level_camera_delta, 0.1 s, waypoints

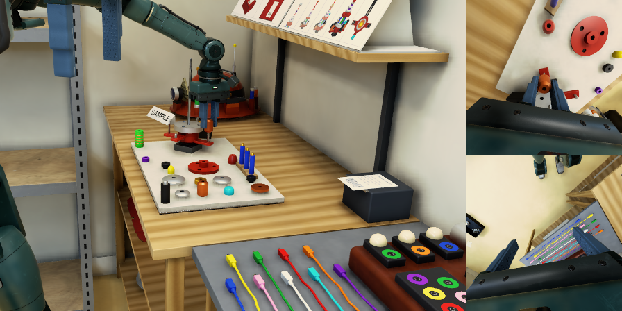R -159 97 614, 0 100 0, 20 0 98, 110. L -53 405 1475, 0 100 0, -79 0 -61, 25. Base. Camera 1273, 1 32 95, 100 -4 0

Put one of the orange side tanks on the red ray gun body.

R500500500 L500518500501501500490 B500500500
